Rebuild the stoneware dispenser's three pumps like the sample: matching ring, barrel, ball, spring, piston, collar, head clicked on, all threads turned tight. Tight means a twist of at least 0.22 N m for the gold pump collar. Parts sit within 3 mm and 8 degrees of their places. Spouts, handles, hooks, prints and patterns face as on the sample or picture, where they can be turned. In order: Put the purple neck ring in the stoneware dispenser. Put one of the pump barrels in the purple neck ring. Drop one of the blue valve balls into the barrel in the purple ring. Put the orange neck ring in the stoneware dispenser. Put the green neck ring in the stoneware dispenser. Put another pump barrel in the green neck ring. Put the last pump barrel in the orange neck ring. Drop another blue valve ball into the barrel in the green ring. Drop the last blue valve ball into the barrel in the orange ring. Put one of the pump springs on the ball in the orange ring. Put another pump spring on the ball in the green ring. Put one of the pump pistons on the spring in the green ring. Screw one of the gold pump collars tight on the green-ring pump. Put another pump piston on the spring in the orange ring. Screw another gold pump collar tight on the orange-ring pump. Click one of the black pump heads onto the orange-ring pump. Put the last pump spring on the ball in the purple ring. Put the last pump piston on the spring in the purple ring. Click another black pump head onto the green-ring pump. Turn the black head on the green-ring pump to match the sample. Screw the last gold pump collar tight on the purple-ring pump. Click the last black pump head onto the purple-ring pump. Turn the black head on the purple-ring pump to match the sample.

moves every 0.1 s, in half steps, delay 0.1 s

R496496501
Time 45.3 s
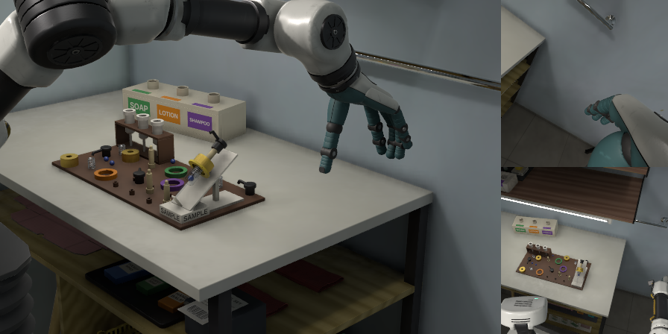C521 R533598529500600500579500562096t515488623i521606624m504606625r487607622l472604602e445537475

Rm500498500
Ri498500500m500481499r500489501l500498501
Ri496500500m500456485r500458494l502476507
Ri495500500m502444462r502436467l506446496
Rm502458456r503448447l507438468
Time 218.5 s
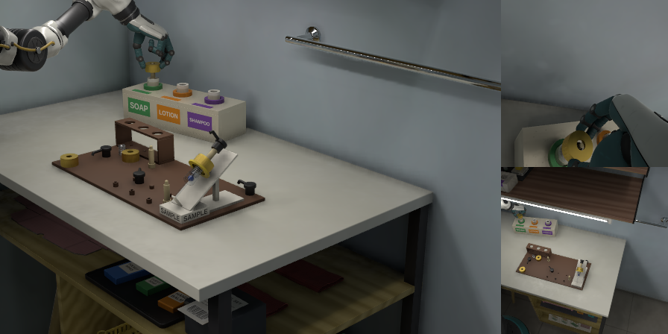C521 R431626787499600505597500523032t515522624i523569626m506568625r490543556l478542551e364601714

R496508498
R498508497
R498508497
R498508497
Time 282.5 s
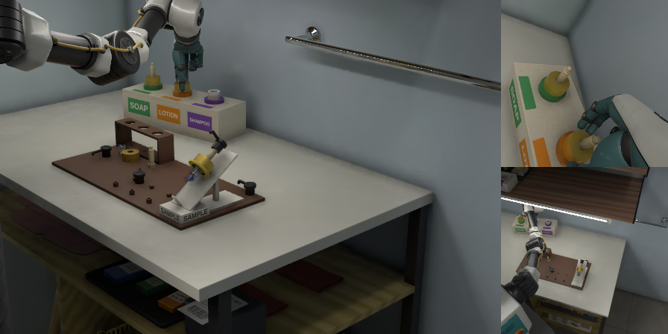C521 R452635771500600500492500600043t515518625i524576625m506576625r490541566l478539559e422596675

R498496494
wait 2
R498496497t500505500i500495500m500495500
R498498497t500503500i500496500m500497500
Rt500511498i499495499m500496499r500500499l501500499
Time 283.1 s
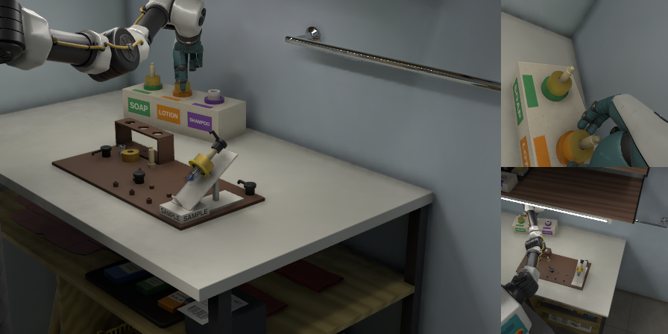C521 R452635771500600499487500599042t515519625i524575625m506575625r490541566l478539559e422594675

R498498494500502500500t501522494i499490498m500490497r500500497l501500497
R498498494500512500500t503533488i498485496m500485495
R498496497502524499500t503534488i499484496m499485495r500500497
R498496497502534499500i498484496m499485495r500500497l500500498
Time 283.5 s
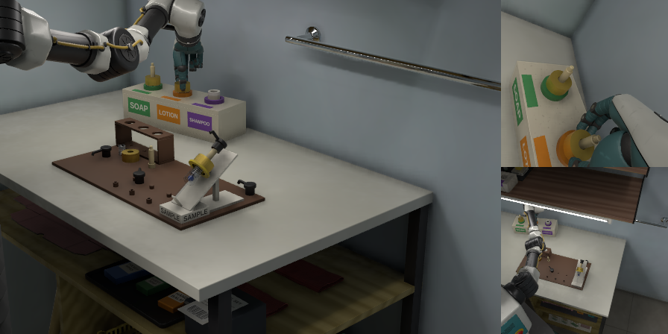C521 R452635770500600499490501600031t515524624i524571625m506571624r490541563l479539557e422595675

R498496497500540500500l501500498
R500496497500546500500t506533488r500500497l501501498
R500496497500550500500m500485495r500500497l500501498
R500496497502554499500t509534488l500500498
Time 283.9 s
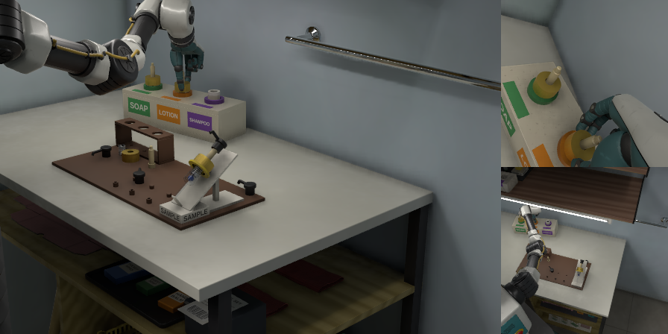C521 R451635770500600500511500599030t512525624i524569625m506571624r490540561l479539555e421601673

R502496496502552499500r500501497l500500498
R502496496500542500500t513534488l500501498
R500496497500530500500
R500496497499522498500t516533488r499501499
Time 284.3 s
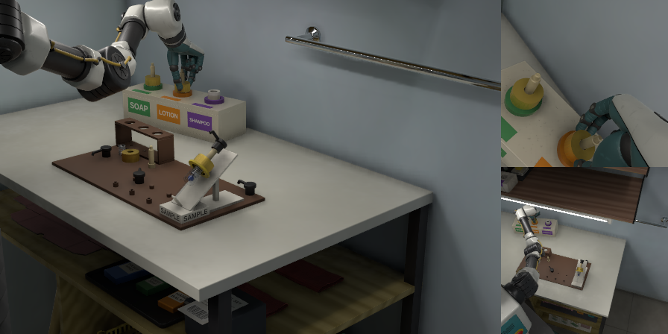C521 R451635771499600500546500589029t508525623i525569625m506570624r490541557l479540552e417604673

R499496496499520498500
R499496496499520498500t518534487r499501499l500501499
R498496497500498500500
hold
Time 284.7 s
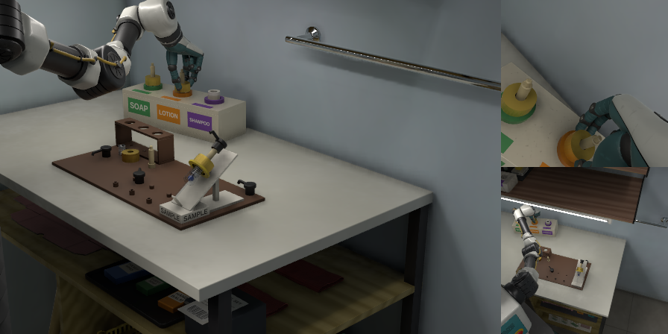C521 R451635771500600500557500582029t507526623i525569625m507570624r490542556l478541551e414604675

Rt520534486i496485495m499485494r500501500
hold
hold
R498494497t516529489i497486496m499487495
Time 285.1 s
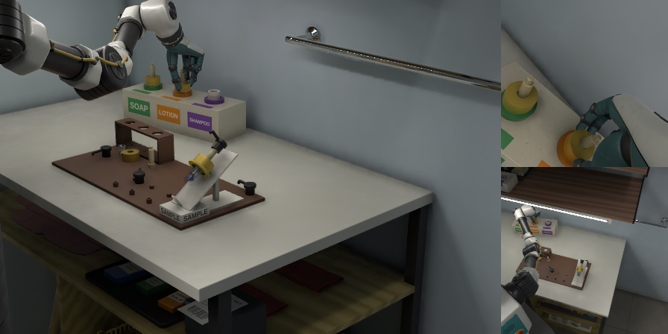C521 R452635770500600500552500585029t509526623i524569625m506570624r490543556l478542551e415604674

Rt508513498i499494499m500494499
Rt500499500i500501500m500501500
R498492497t500497500i500503500m500503500
Rt501496500i500505500m500505500
R498490497t504492500i500508500m500507500r500498503l500499503
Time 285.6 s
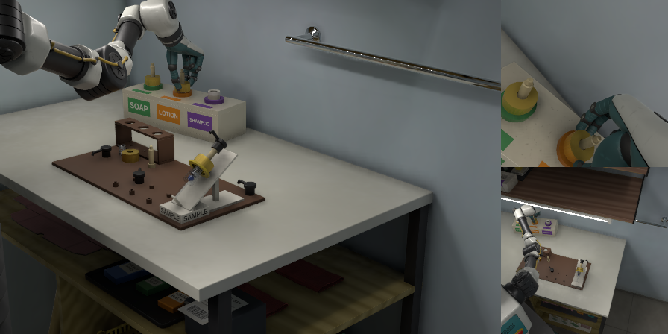C521 R452635771500600500553500585034t508523624i524572625m506572625r490543556l478542551e415604674

R498484497t506493500i500504500m500504500r500499503
R499472496t505496500m500501500r500498507l501498506
R499450496r500500504l500499504
R499434496t501501501l500500503
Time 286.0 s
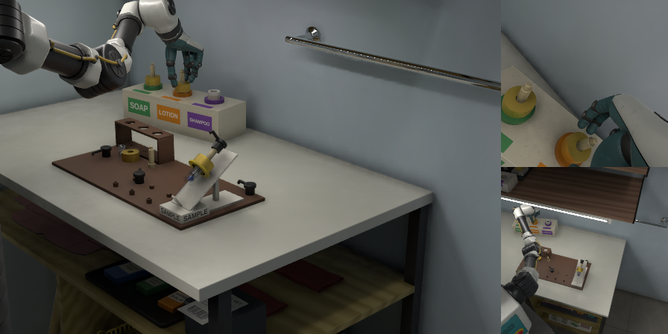C521 R451632771500600500553500585046t514516624i524577625m506577625r490541561l478540555e415603675

R493432490t501501501r500500502l500500502
R485442483
R468458467500492500500r500500502
R452470448500482500500r500500502l501500501
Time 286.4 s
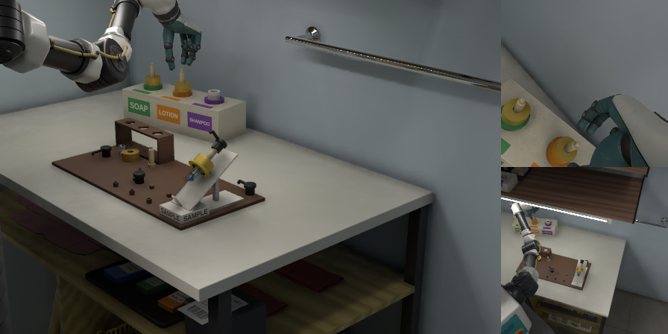C521 R450620769500600500553500585044t515517625i524577625m506576625r490541564l478540558e416600676

R440478435500472500500
R433482430500464500500
R433488433500462500500r500499501l500499501
R434494434498460501500
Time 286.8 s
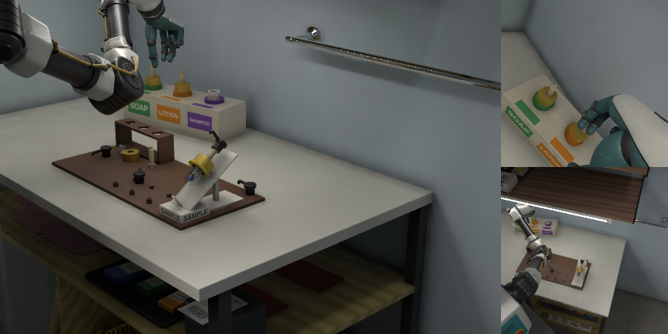C521 R438617757501600501536499593044t515517625i524577625m506576625r490541565l479540559e425609666

R435502436498460501500
R435506436498462501500
R436512438500466503500
R442514441500470503500
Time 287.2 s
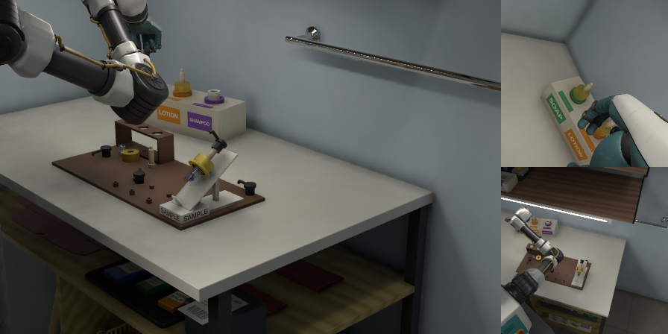C521 R426618745501600501511499599044t515517625i524577625m506576625r490540566l478539560e438609653

R455512456500480503500
R470508470498488501500
R483502487
hold
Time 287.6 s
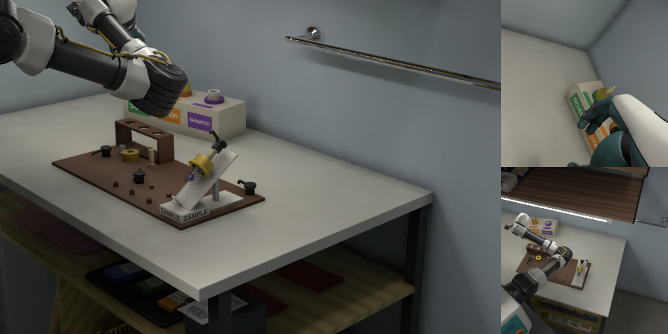C521 R418621737501600500498500600044t515517625i524577625m506576625r490540566l478539560e449603644

R497498500
hold
hold
B500500495
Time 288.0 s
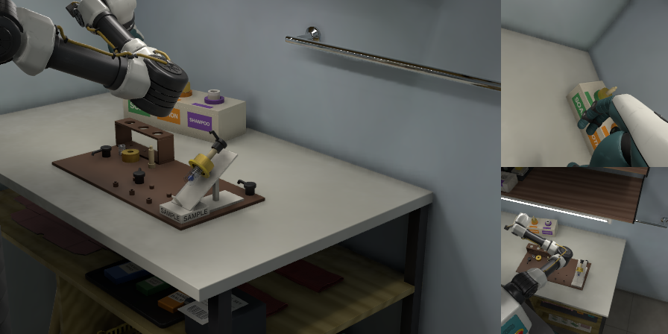C521 R418621737500600500498500600044t515517625i524577625m506576625r490540566l478539560e450603644

B500500481
B500500464
B500500455
B500500461
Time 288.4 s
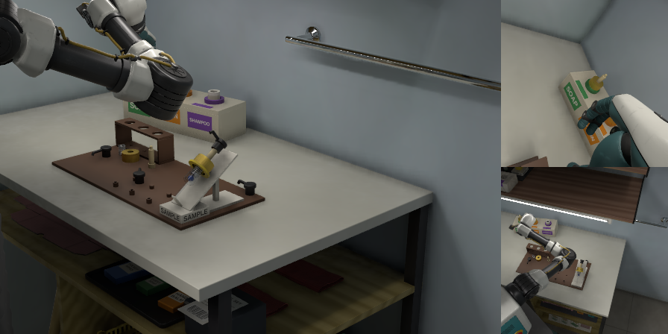C521 R428621732500600500505500600044t515517625i524577625m506576625r490540566l478539560e452603638

B500500478
hold
hold
hold
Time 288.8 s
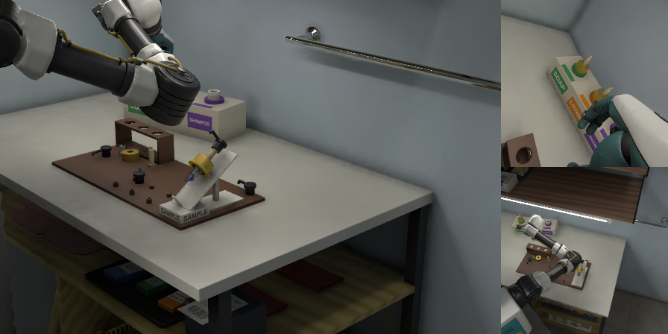C521 R436621727500600500510500599044t515517625i524577625m506576625r490540566l478539560e456603630

hold
hold
R491502492t500504500i500497501m500497501
R481512484t500506500i500496501m500496501
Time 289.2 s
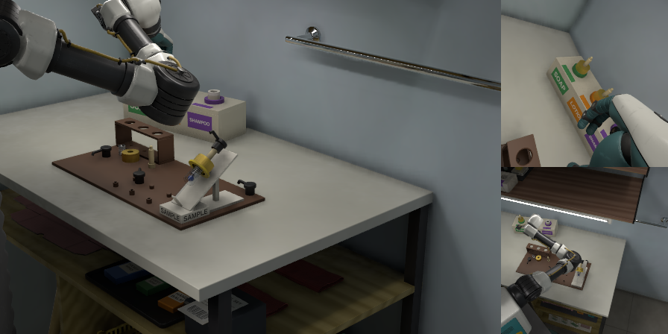C521 R436621727500600500510500599044t515517625i524577625m506576625r490540566l478539560e456603631

R461526471i500496500m500495500
R447536459t500505500i500494500m500494500
R434548447500498500500t500503499i499497499m500498499
R424558441t501514497i499492499m500494498r500500498l501500498
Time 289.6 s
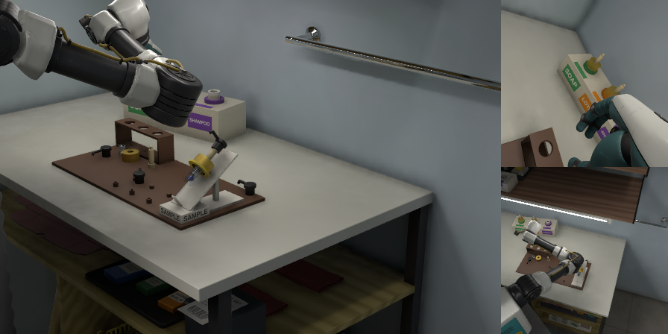C521 R428627721500600500510500599032t515523625i524571625m506570625r490540566l478539560e458602626

R422564441500498500500t500505499i499497499m500497499r500500499l501500500
R427566445500498500500t501514496i499493498m500492498r500501498l501501498
R445566459t500500501i500499500m500499500r500500501l500500501
R465564473t499494501i501502501m500502501
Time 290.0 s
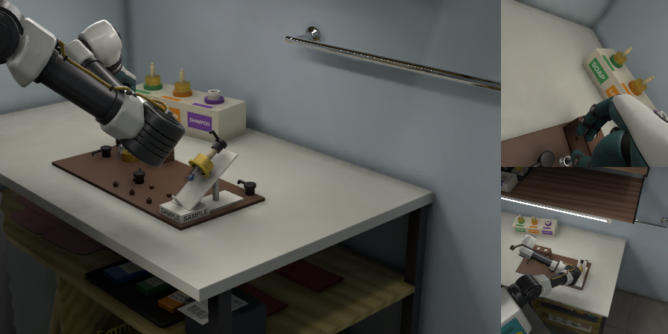C521 R414640709500600500509500600014t516535622i523564624m506564623r490541564l479539558e449619619

R483552487t499490503
R494534495
R497516500
hold
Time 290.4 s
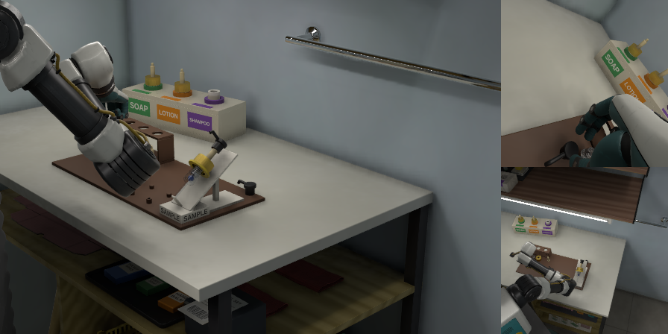C521 R412650707500600500509500600026t515526625i524567625m506567625r490540566l479539559e438632614

hold
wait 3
R498498501
R498498504
hold
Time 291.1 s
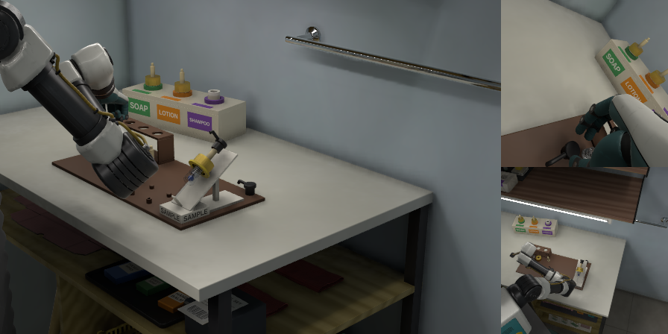C521 R412650707500600500509500600026t515526625i524567625m506567625r490540566l479539559e437633614

hold
hold
R499502496
R499508496
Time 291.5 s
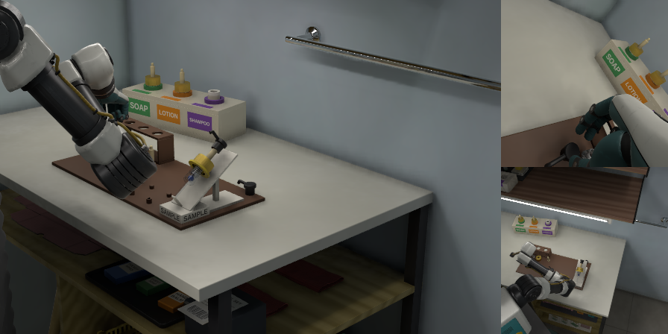C521 R412650708500600500509500600026t515526625i524567625m506567625r490540566l479539559e436633614

R501516494
R499522496
R499520496
R496514498501498502500
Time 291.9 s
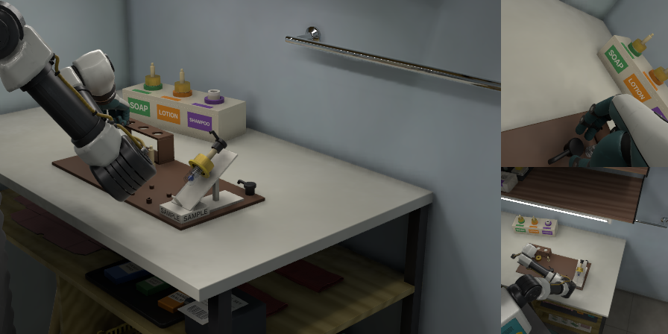C521 R412653707500600500509500600026t515526625i524567625m506567625r490540566l479539559e436634612

R497506500
hold
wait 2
Rt500507499i500496500m500496500
hold
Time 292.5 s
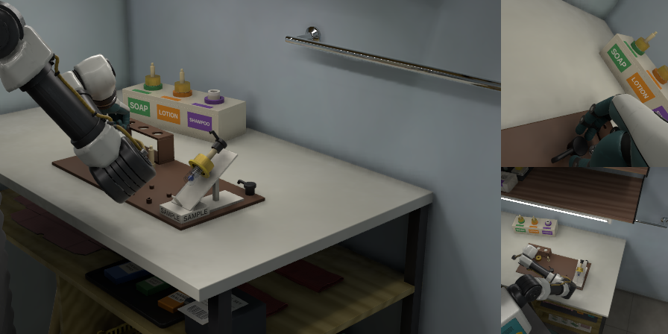C521 R412656707500600500508500600026t515526625i524567625m506567625r490540566l479539559e436634611

Rt500506500i500496500m500496500
Rt501500500i499500500m500501500
Rt501507498i499497499m500497499r500500499l500500499
Rt502514495i499494498m500494497r500500497l501500497
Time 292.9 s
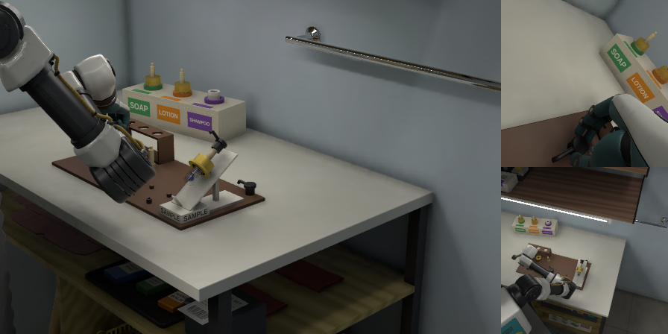C521 R412656707500600500508500600020t515529625i524565625m506565625r490540566l479539559e436634611

Rt502518494i499491497m500492497
Rr500500497l501501497
R497492500t501516495i499491497m499492497r500500497l501501497
R497480500
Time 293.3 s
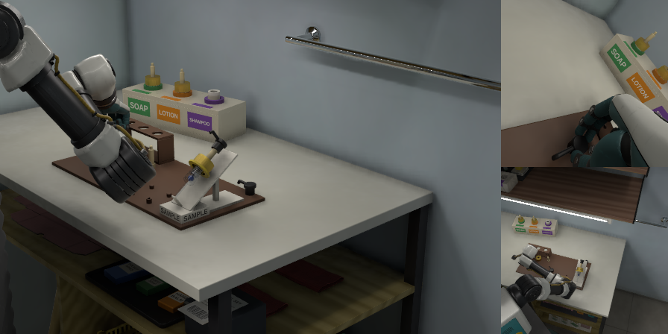C521 R412656707500600500508500600017t515532624i524564625m507564625r490540563l479539556e436634611

R498460501r500500497l500500498
R502440506r500501497l500500498
R511424519
R523416538
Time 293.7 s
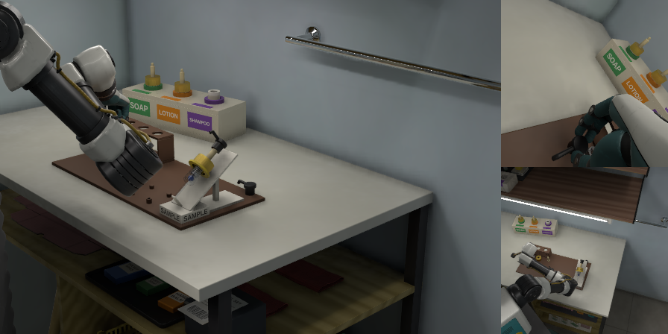C521 R412649707500600501508500600017t515532624i524564625m506564624r490540559l479540554e440630613

R536420558500498500500r500501498l500501499
R543436575500496500500
R550450585
R551456586500498500500r499501499l500501499
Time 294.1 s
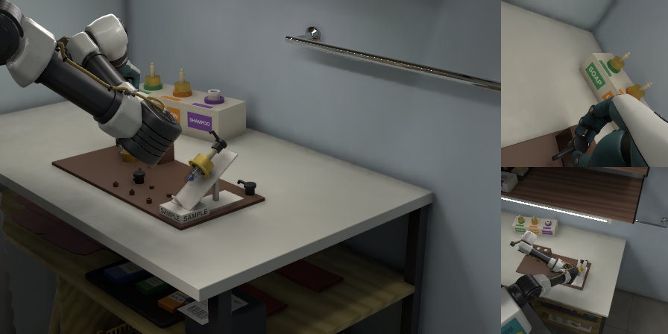C521 R418636716500600500507500600017t515532624i524564625m506564624r490541557l479540552e447619625

R551456586500498500500
R553456585502496499500
R554458587502496499500
R556458586
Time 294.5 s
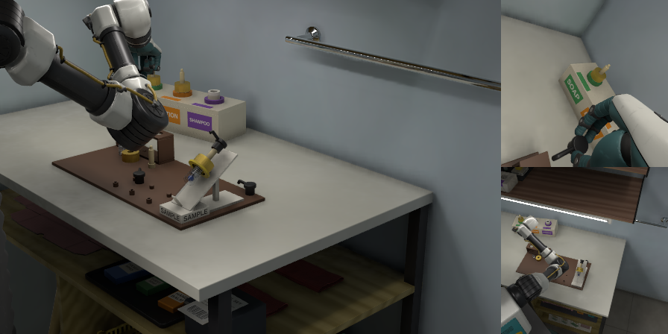C521 R428628733499600499505501600017t515532624i524564625m506564624r490542556l478542551e438618642

R554458587502498499500
R554456587
R549460580500496497500
R544464570
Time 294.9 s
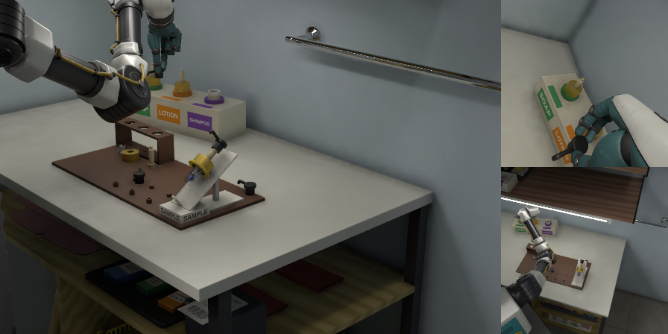C521 R439620751499600500503500600017t515532624i524564625m506564624r490542556l478542551e428609660

R540468560
R534474549503500498500
R528478541
R520490530
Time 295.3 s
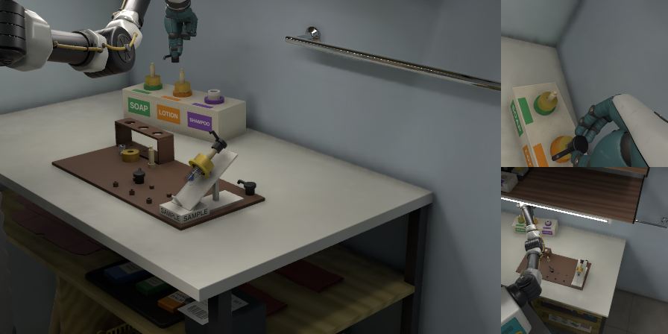C521 R449613766498600499501501600017t515532624i524564625m506564624r490542556l478542551e420591674

R509502516
R502512503500500497500
R500510497
hold
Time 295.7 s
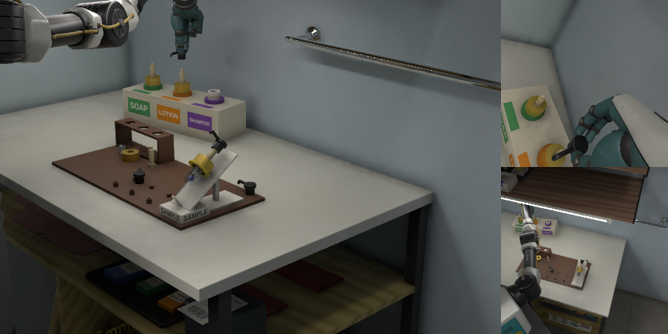C521 R452613771499600500500500600017t515532624i524564625m506564624r490542556l478542551e417580678

hold
Rt500516495r500501499
hold
hold
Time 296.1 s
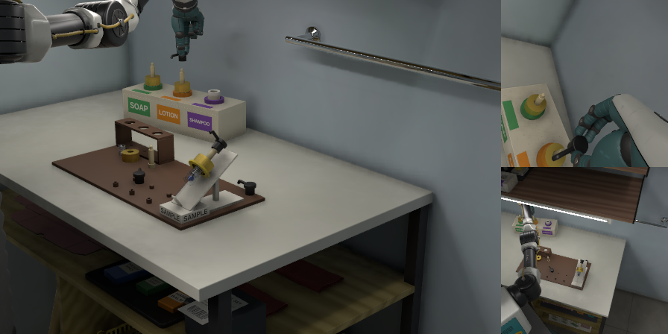C521 R452614771500600500500500600017t515532624i524564625m506564624r490542556l478542551e417579678

R496502495503498500500
R497508492504498502500
R498516491505496504500
R497520490505494504500
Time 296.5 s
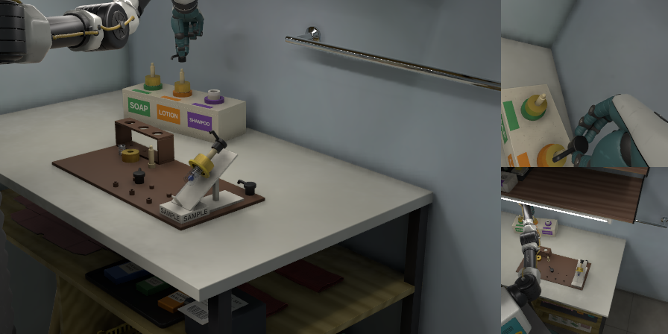C521 R452615771499600501499499600017t514532624i524564625m506564624r490543556l478542551e417582677

R498518491505496504500
R497514492503498500500
R496508495
R495506494
